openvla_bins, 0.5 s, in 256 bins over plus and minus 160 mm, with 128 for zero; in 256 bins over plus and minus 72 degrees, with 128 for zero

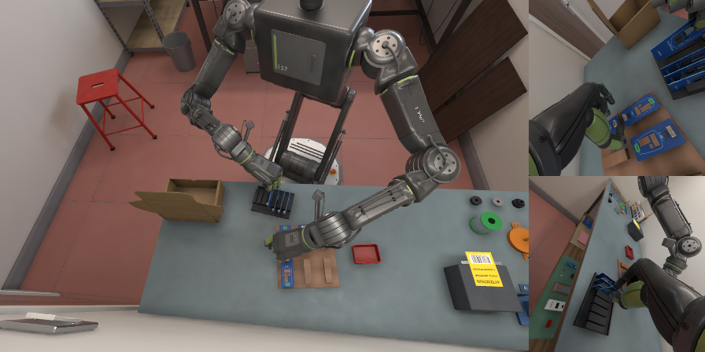R 27 33 807, 14 66 74, 92 19 -35, 0, tips 15 41 124, 17 52 125, 6 45 63, -10 42 56, -22 42 51. L 64 217 749, 5 54 84, 100 -4 -4, 29, tips 16 -16 107, 16 -77 108, 6 -43 74, -10 -41 66, -22 -39 59. Base. Camera 813, -8 -46 -88

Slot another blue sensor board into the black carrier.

131 136 144 129 127 128 0 128 128 128 128 128 128 128 128 128 128 128 128 128 128 128 130 140 149 127 129 129 77 128 128 128 128 128 128 128 128 128 128 128 128 128 128 128 128 128 128
